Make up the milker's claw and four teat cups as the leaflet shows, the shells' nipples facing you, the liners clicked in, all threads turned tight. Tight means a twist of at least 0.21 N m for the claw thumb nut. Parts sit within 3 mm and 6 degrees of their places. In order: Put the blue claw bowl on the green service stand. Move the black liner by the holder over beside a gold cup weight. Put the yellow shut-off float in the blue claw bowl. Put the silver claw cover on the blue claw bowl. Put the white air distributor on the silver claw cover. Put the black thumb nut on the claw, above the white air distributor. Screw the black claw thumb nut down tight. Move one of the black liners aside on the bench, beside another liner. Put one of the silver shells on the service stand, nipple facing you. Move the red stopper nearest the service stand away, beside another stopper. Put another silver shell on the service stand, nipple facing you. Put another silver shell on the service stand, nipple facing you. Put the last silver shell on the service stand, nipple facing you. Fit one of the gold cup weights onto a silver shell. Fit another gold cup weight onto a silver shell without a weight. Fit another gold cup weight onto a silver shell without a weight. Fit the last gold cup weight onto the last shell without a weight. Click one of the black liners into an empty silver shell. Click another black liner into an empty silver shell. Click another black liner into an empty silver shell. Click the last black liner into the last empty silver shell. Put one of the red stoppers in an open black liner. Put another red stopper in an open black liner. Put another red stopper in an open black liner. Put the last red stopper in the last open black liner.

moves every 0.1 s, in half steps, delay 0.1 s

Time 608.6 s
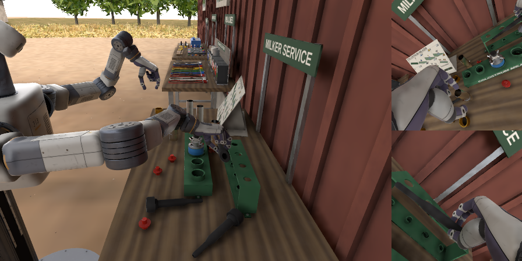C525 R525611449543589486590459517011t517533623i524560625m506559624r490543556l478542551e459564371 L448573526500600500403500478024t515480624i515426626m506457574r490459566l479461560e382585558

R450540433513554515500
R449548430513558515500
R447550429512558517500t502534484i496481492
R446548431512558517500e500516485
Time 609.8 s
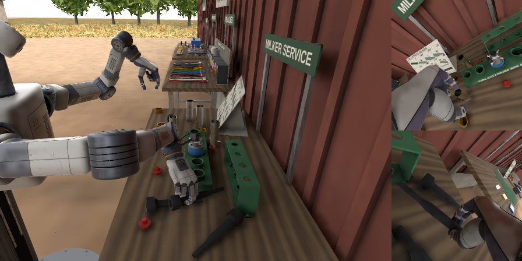C525 R492636407496600491555495417011t517533623i522561625m506559624r490543556l478542551e457563358 L448573526500600500403500478024t515480624i515426626m506457574r490459566l479461560e382585558

R484546477504518506500
R494530493i496482492m499485492
hold
hold
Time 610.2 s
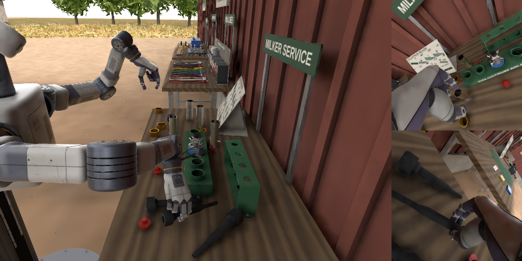C525 R488646401490599496542500409011t515533623i525559624m507561625r490543556l478542551e457567355 L448573526500600500403500478024t515480624i515426626m506457574r490459566l479461560e382585558

hold
hold
R500502500
R500504500
R500508500
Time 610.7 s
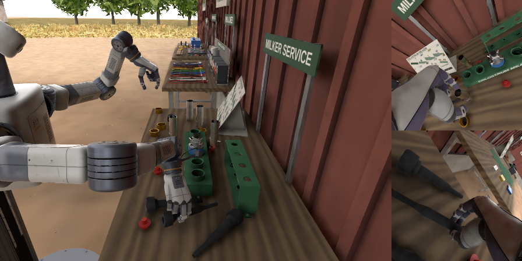C525 R488646402490599495542500409011t515534623i524560624m507561625r490543556l478542551e457567355 L448573526500600500403500478024t515480624i515426626m506457574r490459566l479461560e382585558

R500510500
R500510500t505533484m498483492
R500510500
R500510500
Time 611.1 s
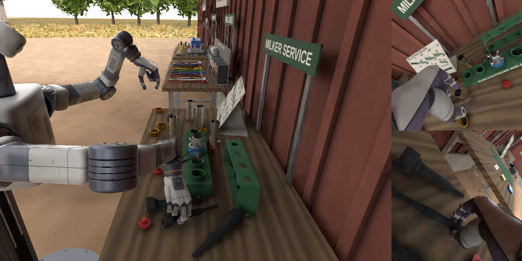C525 R488648402490599495542500409011t515533623i524560624m505561625r490543556l478542551e457568355 L448573526500600500403500478024t515480624i515426626m506457574r490459566l479461560e382585558

R500512500m501485493
R500510500
R500508500
R500506500
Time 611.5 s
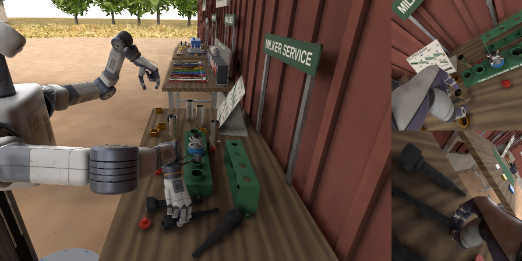C525 R488650401490599495542500409011t515533623i524560624m504560625r490543556l478542551e458569355 L448573526500600500403500478024t515480624i515426626m506457574r490459566l479461560e382585558

hold
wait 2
Rt502518494i498490497m501492497
Rt501500500i500499500m500499500
Rt500498500i500502500m500502500
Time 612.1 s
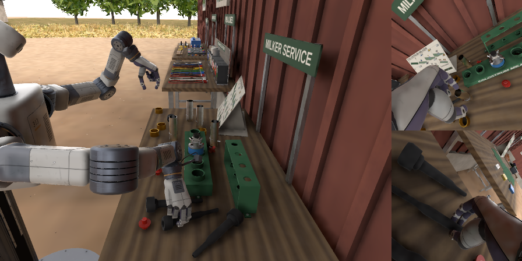C525 R488651401490599495542500409012t515533623i524560625m505560625r490543556l478542551e458570356 L448573526500600500403500478024t515480624i515426626m506457574r490459566l479461560e382585558

Rt500497500i500504500m499504500
Rt500491500i500511500m500511500r500499502l500499501
Rt500490500i500513500m501512500r501496504l501498505
Ri500507500m502507500r500499505l500499503
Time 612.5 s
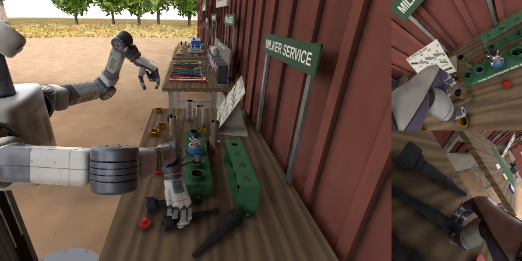C525 R488651401490599495542500409027t515526624i524568625m504568625r490542557l478541552e458570356 L448573526500600500403500478024t515480624i515426626m506457574r490459566l479461560e382585558

Rt500497500r500499503l501499506
Rr500501504l501499504
Rt500501501
Ri500500501r500501503l500500502
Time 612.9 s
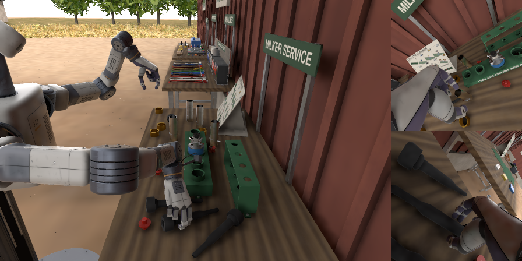C525 R488651401490599495542500409037t515520624i524572625m506573625r490541562l479539558e458570356 L448573526500600500403500478024t515480624i515426626m506457574r490459566l479461560e382585558

Rr500500502l500500501
Rl500500501
R500498500r500499501
R500492500r500499501
R500480500
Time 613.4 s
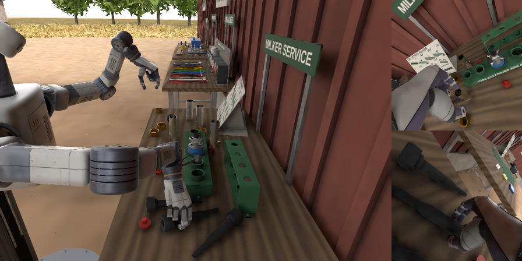C525 R488651401490599495542500409036t515521625i524572626m506572625r490541565l478539559e458570356 L448573526500600500403500478024t515480624i515426626m506457574r490459566l479461560e382585558

R500460500
R500442500r500500501
R500434500
R500436500e493454497
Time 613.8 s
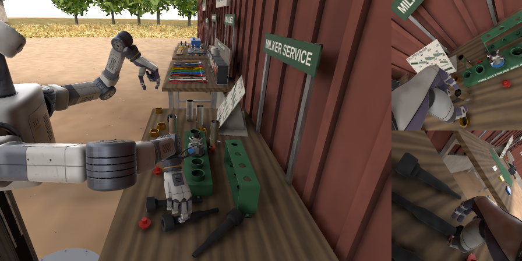C525 R488642401490599495542500409036t515521625i524572626m506572625r490540566l478539559e457566354 L448573526500600500403500478024t515480624i515426626m506457574r490459566l479461560e382585558

R499450502e493454501
R499468502e494464504
R500486500
hold
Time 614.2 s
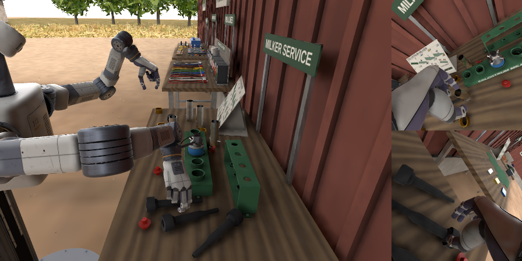C525 R488633402490599496542500409036t515521625i524572626m506572625r490540566l478539559e456558354 L448573526500600500403500478024t515480624i515426626m506457574r490459566l479461560e382585558

hold
R500500500 B500501499
B501505492
B503512478
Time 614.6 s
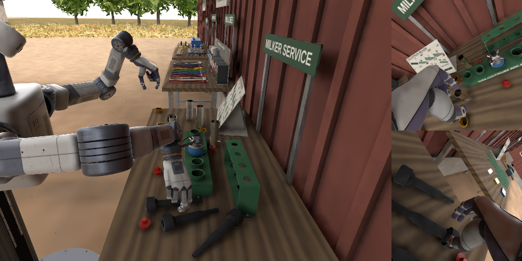C525 R488633401490599495541500409036t515521625i524572626m506572625r490540566l478539559e455557354 L448573526500600500402500478024t515480624i515426626m506457574r490459566l479461560e382585558

B505520463
B505528450
B505535440
B504539433
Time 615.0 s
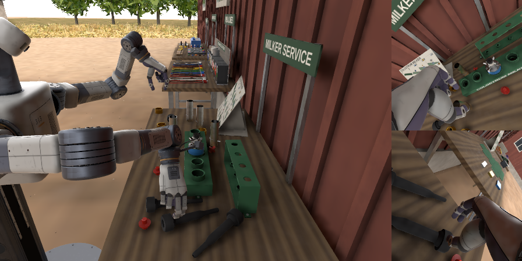C525 R484633394489599497530500405036t515521625i524572626m506572625r490540566l478539559e448557351 L461574522500600500400500490024t515480624i515426626m506457574r490459566l479461560e395585562

B502540430
B501540430
B499537434
B496532443
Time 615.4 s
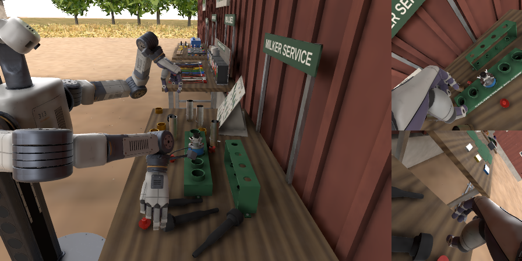C525 R472633383489599499509500400036t515521625i524572626m506572625r490540566l478539559e428557349 L476573513500600500401500512024t515480624i515426626m506457574r490459566l479461560e421585566

B496526454
B497519467
B497510481
hold
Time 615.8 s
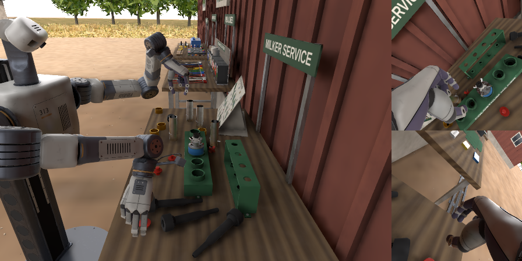C525 R462633377489599500496500400036t515521625i524572626m506572625r490540566l478539559e412557349 L483573507500600500403500524024t515480624i515426626m506457574r490459566l479461560e437585565

hold
hold
hold
hold
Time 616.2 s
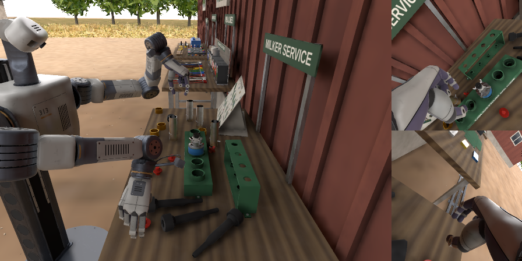C525 R462633377489599501496500400036t515521625i524572626m506572625r490540566l478539559e411557349 L483573506500600500403500524024t515480624i515426626m506457574r490459566l479461560e438585565

hold
hold
hold
Lt500502501i500496501m500500503r500501500
Lt500511502i501486502m499497519r500502511l500500502
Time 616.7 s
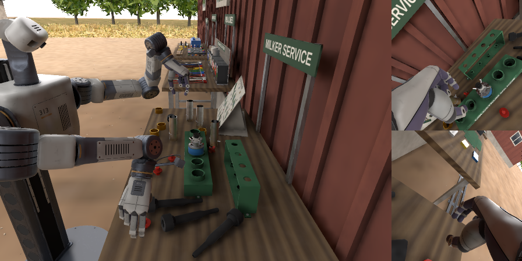C525 R462633377489599501496500400036t515521625i524572626m506572625r490540566l478539559e411557349 L483573506500600500403500524024t515480624i515426626m506457575r490459566l479461560e438585565

Lt500523501i503476500m497476541r498491537l501500523
Lt500527498i505476498m498453544r495458553l498479545
Lt500521497i505482497m499442530r496436542l492444542
Lm500465511r498451519l492440521
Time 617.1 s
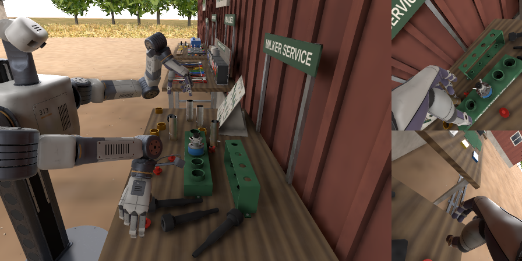C525 R462633377489599501496500400036t515521625i524572626m506572625r490540566l478539559e411557349 L483573506500600500403500524077t515505625i519401626m504425621r487439615l478454596e438585565

Li501496499m500479501r502473501l495456498
Lr502488498l500482493
Lt500496501i500504501m500504499r501500498l501507503
L506504505500496500500t500484501i500511501m500511500r500510499l501510504
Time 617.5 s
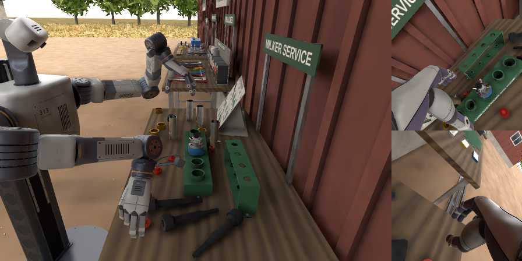C525 R462633377489599501496500400036t515521625i524572626m506572625r490540566l478539559e411557349 L483573506500600500403500524096t515512623i521394624m504395625r488396622l472399604e438585565

L513512510500488500500i500514501m500512500l500511504e489492515
L527524522500476500500t500488500i500512500m500512500r500512500l500505501e478486527
L542534533500466500500t500490500i500511500m500512500r500506500l500503500e473478534
L553544542500456500500t500494500i500504500m500505500r500505500l499500499e474482532
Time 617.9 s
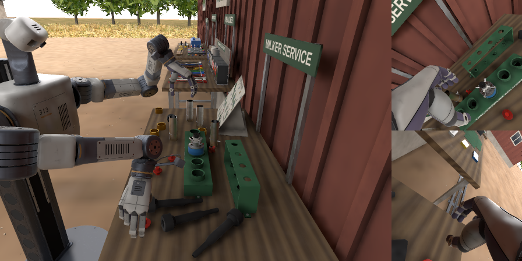C525 R462633377489599501496500400036t515521625i524572626m506572625r490540566l478539559e411557349 L487577509500600500401500513070t515496624i521410626m504411625r488411621l473415610e436584567

L562552551500448500500t500495500i500504500m500504500r500505500l499498499e486490516
L566554553500444500500i500501500m500501500r500504500l499497498e496504505
L567556551500444500500t500489500i500506500m500504500l499497498
L567556551501444498500t500496500i500502500m500501500l499497498
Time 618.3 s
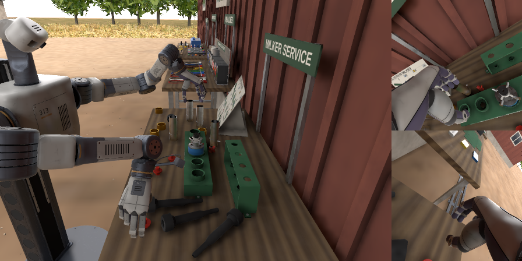C525 R462633377489599501496500400036t515521625i524572626m506572625r490540566l478539559e411557349 L499587519499600500403499477059t515489624i521415626m504416625r488416621l473418611e433582571

L567554551501444498500t500501500l499498499
L567554551501444498500l499496498
L567556551500444500500t500504500l499496498
L566556553500444500500l499496498
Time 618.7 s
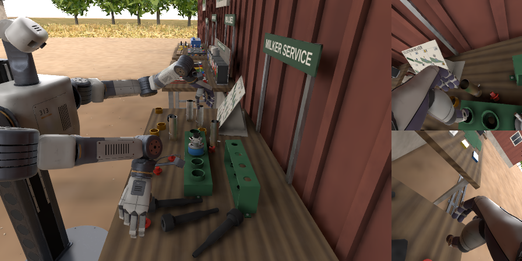C525 R462633377489599500496500400036t515521625i524572626m506572625r490540566l478539559e411557349 L513598530500600500419500441056t515488624i521417626m504417625r488416621l473418611e436585567

L565556550500446500500l499496498
L556558541502454501500l499496498
L541560530503464499500l499496498
L523550517501480498500l499497498
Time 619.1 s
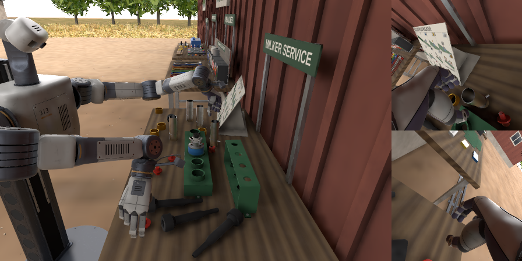C525 R462633377489599500496500400036t515521625i524572626m506572625r490540566l478539559e411557349 L525610539499600500444499417057t515489624i521417626m504417625r488416621l473418611e442588559

L510536507l499497498
L502518501500498500500l499497498
L500506500l499496498
Ll499496498
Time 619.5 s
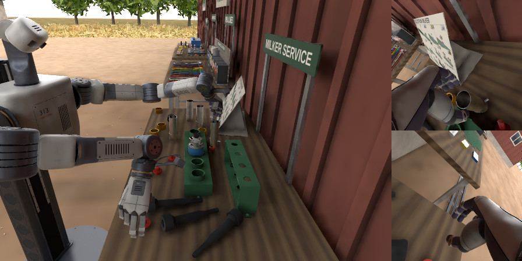C525 R462633377489599500496500400036t515521625i524572626m506572625r490540566l478539559e411557349 L527616541500600500449500414057t515489624i521417626m504417625r488416621l473418611e443591557

Ll499496498
Ll499496498
L498506499l499497498
L498516499l499497498
L497530501l499497498e495506506
